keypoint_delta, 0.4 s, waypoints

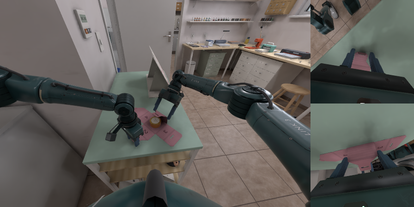R 36 389 402, -44 76 -47, 72 -1 -69, 86. L -100 427 264, 0 100 0, -72 0 70, 43. Base. Head 0 39. Camera 439, 0 63 78, 100 0 0

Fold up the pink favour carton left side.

R500506499504500496496500504 L499498500507500494494500505 B500500500 E500500
